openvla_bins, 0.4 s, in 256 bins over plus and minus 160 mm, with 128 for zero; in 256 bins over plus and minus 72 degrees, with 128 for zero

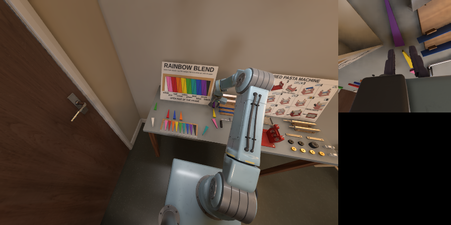R 353 -65 907, 1 58 81, 89 36 -28, 29. Camera 724, 0 -60 -80

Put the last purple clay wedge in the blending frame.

127 128 128 126 128 129 103
